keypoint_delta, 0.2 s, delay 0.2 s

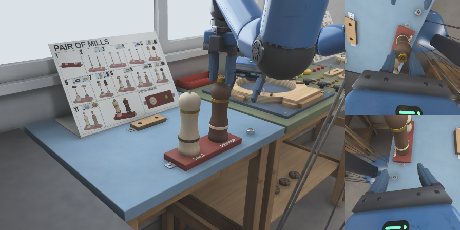R 209 317 948, -39 71 -59, -83 0 55, 77. L 132 234 845, 0 100 0, 79 0 -61, 37. Base. Camera 422, 0 38 93, 100 0 0

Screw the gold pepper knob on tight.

R500500500 L501500500488500533510500466 B500500500
